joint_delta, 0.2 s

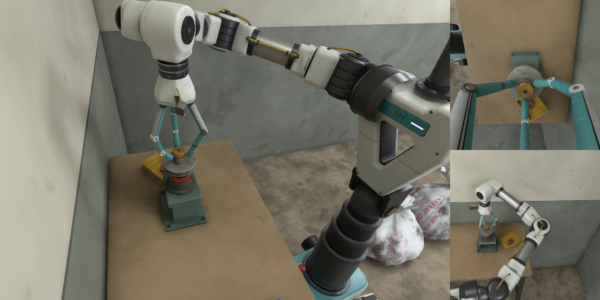R joints 108 50 -85 92 -81 104 -98, 537 -217 221, 0 0 -100, 79 -62 0, 39, tips 0 -26 199, 22 13 199, -22 13 199. Torso joints 292. Camera 665 283 648, -35 -69 -63, -91 41 6

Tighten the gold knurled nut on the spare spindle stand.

R488500514501493505132499t500501500i499500500m500500500 T501
